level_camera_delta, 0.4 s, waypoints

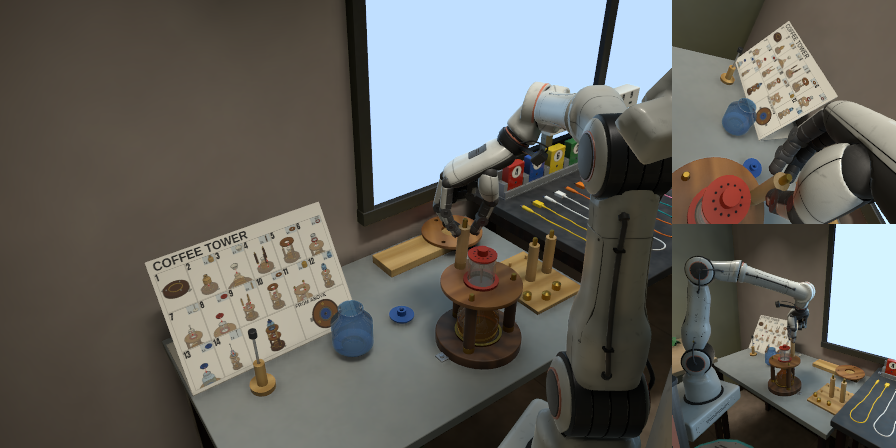R 229 664 1053, -2 100 -2, -98 -1 20, 17, tips 21 48 176, 34 85 177, 9 86 178, -14 57 87, -29 56 78. Base. Camera 935, -4 52 85, 100 7 0

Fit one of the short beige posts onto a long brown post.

R498500501500500500485t501509498i499497499m500495498r499501494l500501496
